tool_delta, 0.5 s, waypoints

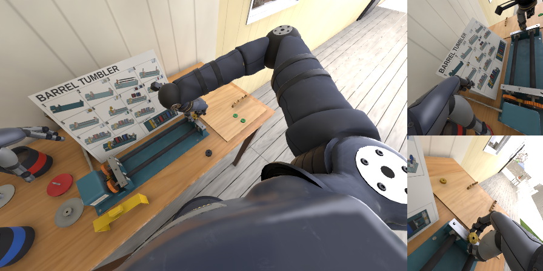R -40 466 386, -1 100 -1, 62 1 79, 19, tips 14 28 124, 24 63 126, 6 62 125, -10 43 56, -22 41 51. L -435 346 146, 0 100 0, -8 0 -100, 96, tips 15 12 123, 21 -106 124, 4 -106 125, -13 -107 122, -28 -104 102. Base. Camera 1387, 0 85 52, 100 0 0

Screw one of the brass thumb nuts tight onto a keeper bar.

R502500499499500557485t506520494i498490497m500493497r500500500l501500500 L499500501500500500500 B500500500
